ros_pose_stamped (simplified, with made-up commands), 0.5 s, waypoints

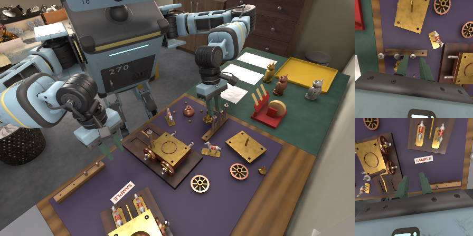R 537 -213 936, 15 10 -98, 36 -93 -4, 29. L 526 178 899, 26 3 -97, 13 -99 0, 28. Base. Camera 929 -213 1399, -62 35 -70, 52 86 -3
right_pose: {position: {x: 0.5369, y: -0.2132, z: 0.9356}, orientation: {x: -0.980, y: -0.179, z: -0.085, w: 0.034}}
right_gripper: {position: 0.0285}
left_pose: {position: {x: 0.5264, y: 0.1779, z: 0.8992}, orientation: {x: -0.989, y: -0.064, z: -0.130, w: 0.009}}
left_gripper: {position: 0.0282}
base: {forward: 0.0000, left: 0.0000, turn_left: 0.000}

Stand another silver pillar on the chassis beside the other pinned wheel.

right_pose: {position: {x: 0.5519, y: -0.2928, z: 0.8836}, orientation: {x: -0.992, y: -0.112, z: -0.060, w: 0.026}}
left_pose: {position: {x: 0.5268, y: 0.1789, z: 0.8997}, orientation: {x: -0.990, y: -0.064, z: -0.126, w: 0.009}}
base: {forward: 0.0000, left: -0.0002, turn_left: 0.000}
